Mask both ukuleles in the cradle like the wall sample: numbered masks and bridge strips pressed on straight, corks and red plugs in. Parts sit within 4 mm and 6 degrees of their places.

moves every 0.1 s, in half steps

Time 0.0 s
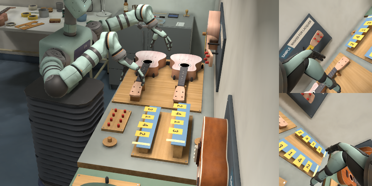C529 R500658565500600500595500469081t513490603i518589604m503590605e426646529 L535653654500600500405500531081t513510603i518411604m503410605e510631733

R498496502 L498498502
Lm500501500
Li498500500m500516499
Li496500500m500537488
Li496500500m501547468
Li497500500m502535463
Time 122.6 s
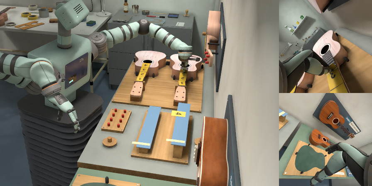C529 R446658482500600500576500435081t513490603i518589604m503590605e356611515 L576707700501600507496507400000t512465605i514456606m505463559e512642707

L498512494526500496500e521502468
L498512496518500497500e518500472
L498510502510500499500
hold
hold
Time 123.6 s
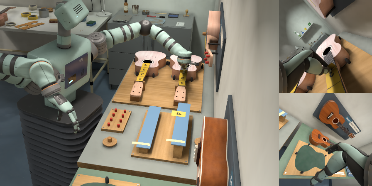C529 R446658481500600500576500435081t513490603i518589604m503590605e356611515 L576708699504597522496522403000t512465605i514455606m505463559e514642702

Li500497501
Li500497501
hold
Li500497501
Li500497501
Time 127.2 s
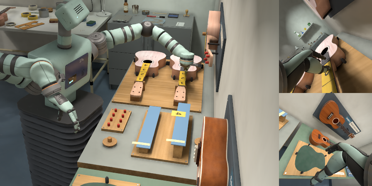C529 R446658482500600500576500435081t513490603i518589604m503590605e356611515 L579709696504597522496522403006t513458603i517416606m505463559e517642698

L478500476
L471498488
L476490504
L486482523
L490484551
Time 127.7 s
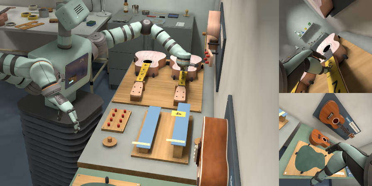C529 R446658482500600500576500435081t513490603i518589604m503590605e356611515 L573707694504598522496522403011t513463605i517416606m505463559e515639700

L492494571
L494508555
L496516526
L498510502
L497506488
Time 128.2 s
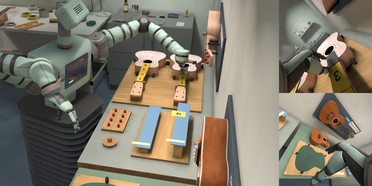C529 R446658482500600500576500435081t513490603i518589604m503590605e356611515 L572708704504598522496522402010t513462604i517416606m505463559e512640706

L494504472
L490502457
L490502449
L490498453
L491486469
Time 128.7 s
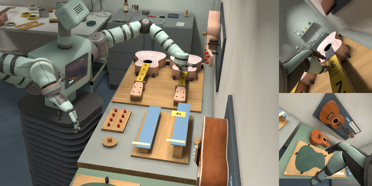C529 R446658482500600500576500435081t513490603i518589604m503590605e356611515 L571709694504597522496522403007t513459603i517416606m505463559e514639702

L497472486
L503450484e503470482
L504436476e502460476
L504444476
L503464482
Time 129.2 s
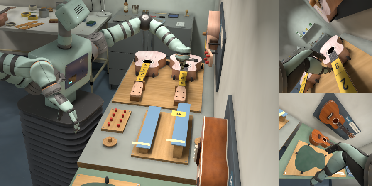C529 R446658482500600500576500435081t513490603i518589604m503590605e356611515 L571698689504598522496522402012t512464605i517416606m505463559e514632698

L501482492
hold
L498498502
hold
L496496498t500508500i495501499m500500504
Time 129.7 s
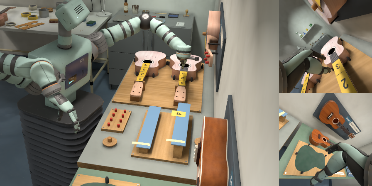C529 R446658482500600500576500435081t513490603i518589604m503590605e356611515 L572695687504598522496522403012t512464605i517416606m505463559e514631697

L493496489498496498500t501514500i496507500
L490498475494490495500i497510499
L482498455487484491500
L475498436481478490500
L472498428477474488500i500505499
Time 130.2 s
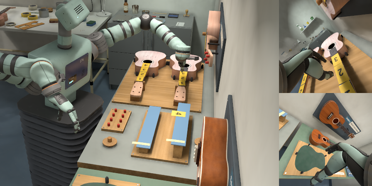C529 R446658482500600500576500435081t513490603i518589604m503590605e356611515 L568695677507599514509513401020t513477605i513427605m505463563e515631695

L472496426477474486500i500511500
L470496424477474486500i500513500
L470498424477474486500
L470498424477474486500t500491498i500507499m500500499
L472498424477474488500t500501500i500501500m501500500
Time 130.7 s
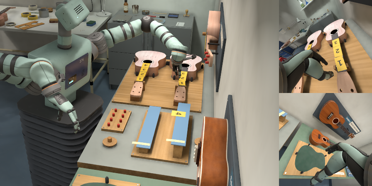C529 R446658482500600500576500435081t513490603i518589604m503590605e356611515 L562695658519598497531492405013t513478605i513440605m505463563e517634692

L472500424477474488500t500497499i500504500
L470500424477472486500t500505500i500501500e513534485
L470498424477474486500t500503500
L470498424477474488500m499500500
L470500424477474488500
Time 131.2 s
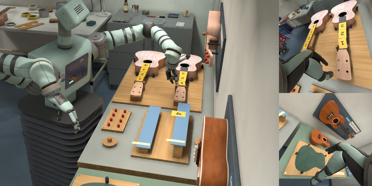C529 R446658482500600500576500435081t513490603i518589604m503590605e356611515 L555695636534593484550468420012t513478604i513443605m506463562e521641687

L470500424477474486500
L470498422477474486500
L472498424477474486500
L472500424477474486500
L470500424477474486500
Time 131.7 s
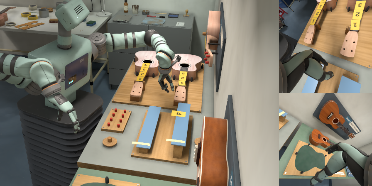C529 R446658481500600500576500435081t513490603i518589604m503590605e356611515 L546695612552582475562444446012t513478604i513443605m505464562e524650678

L470500424477474486500
L472502424477474486500
L476510428479474486500e502544448
L483522435481474484500e498538450
L494540448486474481500e496524456
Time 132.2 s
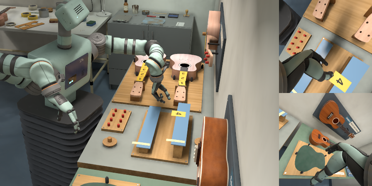C529 R446658481500600500576500435081t513490603i518589604m503590605e356611515 L540698591569568476563427475012t513478604i513443605m505464562e525660665

L503552460490474479500e497514460
L506546473493480483500e498508470
L507530485495488488500e498500480
L504514496e499498490
hold
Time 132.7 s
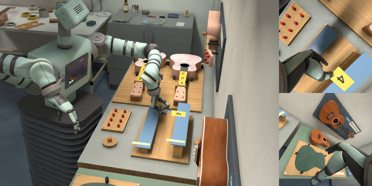C529 R446658481500600500576500435081t513490603i518589604m503590605e356611515 L542708584580557484556418489012t513478604i513443605m505464562e524661657

hold
hold
hold
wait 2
L500496504
hold
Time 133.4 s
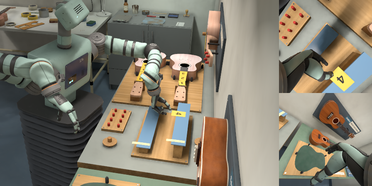C529 R446658481500600500576500435081t513490603i518589604m503590605e356611515 L542708584580557484556418489012t513478604i513443605m505464562e524661658

hold
hold
L506500502t500495500i499503500
L514502501e500494496
L522502498500498500500e501486492
L528502496t500496500i500504500
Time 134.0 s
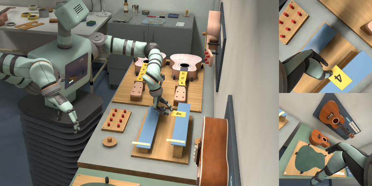C529 R446658481500600500576500435081t513490603i518589604m503590605e356611515 L545709584581557484556418489007t513474604i513445605m505464562e524659657

L526502498t500497500
L518496499t500497500i501504500
L508496501t500496500i501504500
Li500504500
Lt500496500i500504500
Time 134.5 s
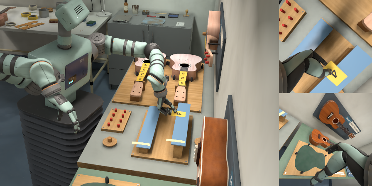C529 R446658481500600500576500435081t513490603i518589604m503590605e356611515 L550709583580557485556418489000t513469604i514450605m505464562e524659656

Lt500496500i500504500
Lt500496500i501504500
L500496502t500496500i501504500
L500484502t500501500i501505500
L502470506500502500500t500497499i500503499
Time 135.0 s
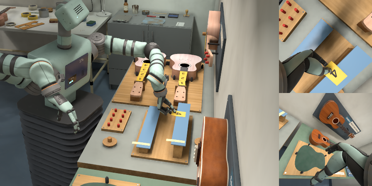C529 R446658481500600500576500435081t513490603i518589604m503590605e356611515 L549709583580557485556418489000t513466605i514454606m505464562e524659656

L503454518500508500500t500496498m500500498
L505440534500514500500t500494499i500503499
L509440563500524502500m500500497
L513452589502534504500t500496499i501505498
L519470607504536506500i501505498
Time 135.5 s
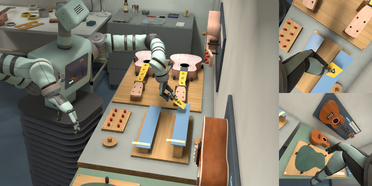C529 R446658481500600500576500435081t513490603i518589604m503590605e356611515 L551696592577558473555419481000t513465605i514454606m505463560e525650672

L523486612504536506500m500500499
L523496614505536508500
L523496614507534507500e464496599
L525496612507534507500e459494590
L525496610507534507500e456482578
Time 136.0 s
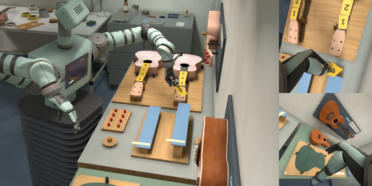C529 R446658482500600500576500435081t513490603i518589604m503590605e356611515 L558693625558565451548424457000t513465605i514455605m505463559e516647701

L525496610506534505500
L523498612506536505500
L523496610506536505500
L525496610508534505500
L525496610508534503500
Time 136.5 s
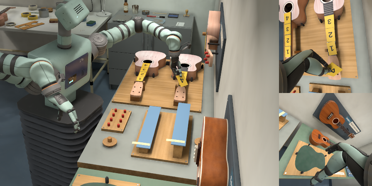C529 R446658482500600500576500435081t513490603i518589604m503590605e356611515 L565693655536571439535429439000t513465605i514455605m505463559e504641717

L523496608508536501500
L523496608510536501500
L523496608510534501500
L523496606510536501500
L523496606510536501500
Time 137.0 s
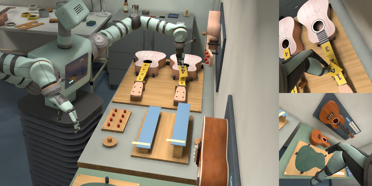C529 R446658482500600500576500435081t513490603i518589604m503590605e356611515 L570693682516575436517434427000t513465605i514455605m505463559e499639721

L525496606510534501500
L525498604510534501500
L522506597510534499500
L519512583510530499500
L513514559508522499500
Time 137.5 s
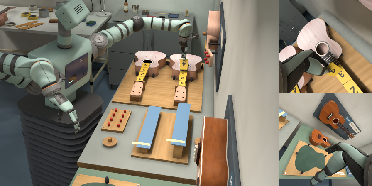C529 R446658482500600500576500435081t513490603i518589604m503590605e356611515 L577695712493581441490441420000t513465605i514455605m505463559e502642719

L507512534504514500500
L503506514
hold
L498496498502500498500
hold
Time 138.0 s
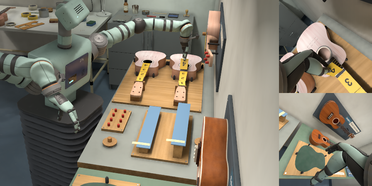C529 R446658482500600500576500435081t513490603i518589604m503590605e356611515 L578697717490582443485442420000t513465605i514455605m505463559e504644717

hold
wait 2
L498496498
L496496496
hold
hold
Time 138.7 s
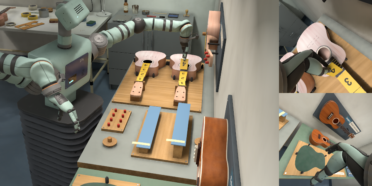C529 R446658482500600500576500435081t513490603i518589604m503590605e356611515 L578697716490582444485443419000t513465605i514455605m505463559e503643718

Lt501496499i500503499
hold
L498498496502498502500
L499500492508494503500
L501504488514490505500
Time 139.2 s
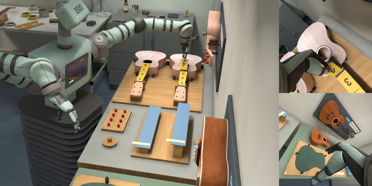C529 R446658482500600500576500435081t513490603i518589604m503590605e356611515 L578697716490583446488445418000t513465605i514455605m505463559e504643717

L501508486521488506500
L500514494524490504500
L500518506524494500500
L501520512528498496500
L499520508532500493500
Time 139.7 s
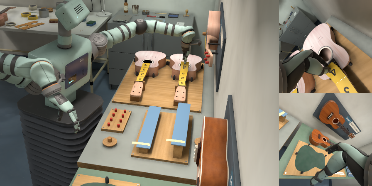C529 R446658482500600500576500435081t513490603i518589604m503590605e356611515 L579702716492593465495464407000t513465605i514455605m505463559e506644715

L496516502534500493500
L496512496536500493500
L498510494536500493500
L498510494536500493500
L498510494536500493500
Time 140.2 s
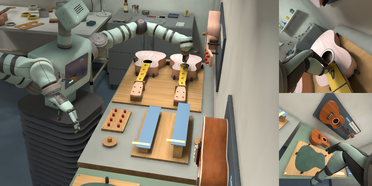C529 R446658482500600500576500435081t513490603i518589604m503590605e356611515 L579707717498600494493493400000t513464605i514455605m505463559e507645714

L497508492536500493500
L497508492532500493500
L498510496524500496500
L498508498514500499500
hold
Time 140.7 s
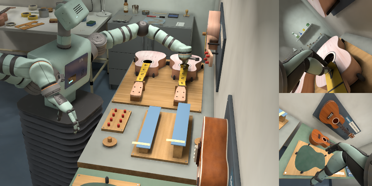C529 R446658481500600500576500435081t513490603i518589604m503590605e356611515 L579708716504597522494523403000t513464604i514455605m505463559e510646710

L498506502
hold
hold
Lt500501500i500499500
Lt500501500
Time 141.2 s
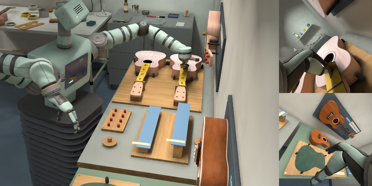C529 R446658481500600500576500435081t513490603i518589604m503590605e356611515 L579708716504597523494523403000t513464604i514454606m505463559e510646710

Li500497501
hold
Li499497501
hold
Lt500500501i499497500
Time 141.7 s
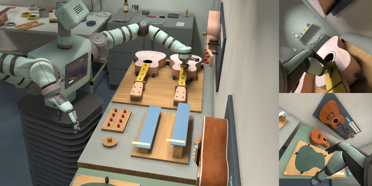C529 R446658481500600500576500435081t513490603i518589604m503590605e356611515 L579708716504597523494523403000t512463604i513450607m505463559e510646710

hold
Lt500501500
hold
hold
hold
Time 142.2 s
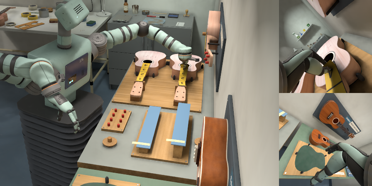C529 R446658481500600500576500435081t513490603i518589604m503590605e356611515 L579708716504597523494523403000t512463604i513449606m505463559e510646710

L498502502i497480501e503494494
hold
L498502502i497480500
Li498481497
L498502500i498485497
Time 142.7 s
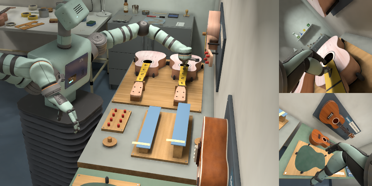C529 R446658481500600500576500435081t513490603i518589604m503590605e356611515 L579709716504597523494523403005t512462603i510425607m505463558e511645709

Li499491498
hold
Li500499500
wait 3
L498494506
L499486512
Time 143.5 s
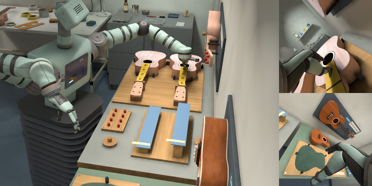C529 R446658482500600500576500435081t513490603i518589604m503590605e356611515 L579708716504597523494523403010t512463603i509416605m505463558e510645709

L500486526
L501492536i503499500
L500504526i506499500
L499512508i506499500
L502508498i505499500
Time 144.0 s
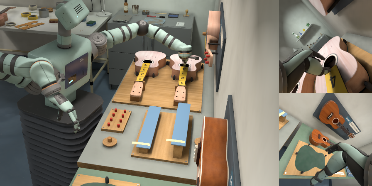C529 R446658482500600500576500435081t513490603i518589604m503590605e356611515 L580708721504597522494522403011t512463604i514416605m505463558e509645711

L505504494
L513502489
L518502480
L509500463
L496500452e514490477
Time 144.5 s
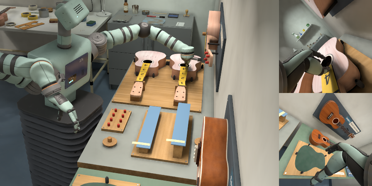C529 R446658482500600500576500435081t513490603i518589604m503590605e356611515 L582709716504597522494523403008t512460602i517415605m505463558e512647707

L490500451e514486477
L486498455e511492483
L478500472e498492500
L469498488
L474488506
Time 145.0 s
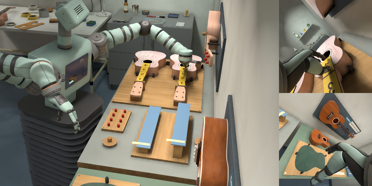C529 R446658481500600500576500435081t513490603i518589604m503590605e356612515 L578709707504597523494523403008t514460603i517415605m505463558e513643706

L486480523
L488484555
L489494581i501500500
L493508565
L498516530
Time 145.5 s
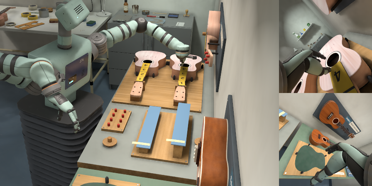C529 R446658482500600500576500435081t513490603i518589604m503590605e356611515 L575708721504597522494522403012t513464604i518415605m505463558e507641713

L500510502
L497504484
L493502466
L490500451
L487500443
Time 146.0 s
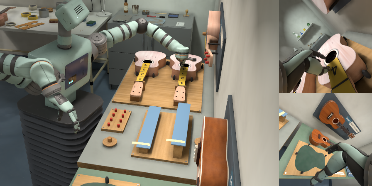C529 R446658482500600500576500435081t513490603i518589604m503590605e356612515 L575709717504597522494523403008t513460603i518415605m505463558e509642711

L489496445
L493486464
L497472484
L501450486
L504436476
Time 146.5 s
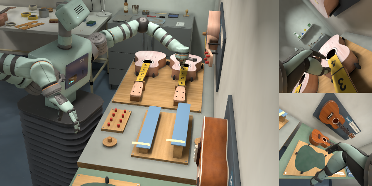C529 R446658482500600500576500435081t513490603i518589604m503590605e356611515 L574703707504597522494522403012t512464604i518415605m505463558e510639709

L504444476e505470482
L503462482e507476481
L501480490
hold
hold
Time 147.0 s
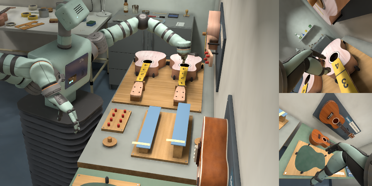C529 R446658481500600500576500435081t513490603i518589604m503590605e356611515 L575695703504597522494523403012t512464604i518415605m505463558e510634706

hold
hold
hold
L493496493494498498500t500515500i495508500m500500504
L489498483486496499500i495513500
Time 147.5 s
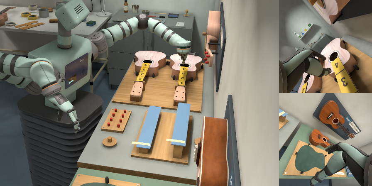C529 R446658482500600500576500435081t513490603i518589604m503590605e356611515 L574695701504598519495519402016t512470604i515420606m505464560e510634706

L484498473476494500500t500512500i496513500
L479500466468490501500i499512500
L477500462464490499500i500512500
L477500462464490499500i500512500
L477500462464490501500t501497500i500503500
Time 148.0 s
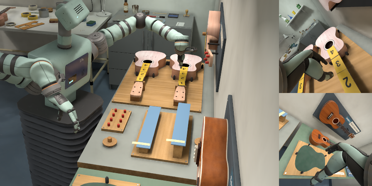C529 R446658482500600500576500435081t513490603i518589604m503590605e356611515 L569696692504600492502492400015t512478604i513438605m505464562e507634711

L477500462464490501500t502485496i501513497m500500498
L477500460464490499500t501501500i500504500m501500500
L477502462464490499500t501492498i501513497m500500499
L479506464464490499500t499508502i499498501m500500501
L481512463464490499500
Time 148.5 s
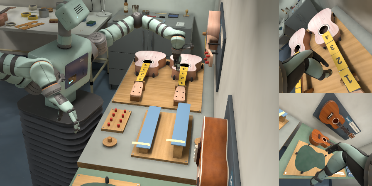C529 R446658482500600500576500435081t513490603i518589604m503590605e356611515 L563697679507590457512457411005t513473604i513447604m505464562e502635716

L487522465466488497500
L491530467467488495500
L494528476471492494500
L495520484480494496500
L495510492
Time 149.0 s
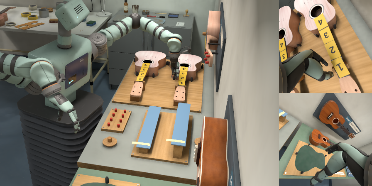C529 R446658482500600500576500435081t513490603i518589604m503590605e356611515 L562704671515577438517436425012t512478605i513444605m505464562e499637720

hold
L498496500
hold
L500498500498500500500
L500506500
L502516500
L506522502
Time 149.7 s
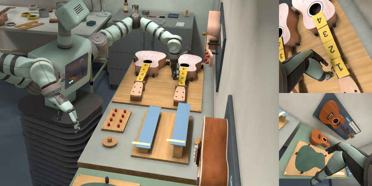C529 R446658482500600500576500435081t513490603i518589604m503590605e356611515 L562706671515576437517435426012t512478605i513444605m505464562e500638720

L508522501
L508512499
L506500498
L502492500
L498490500
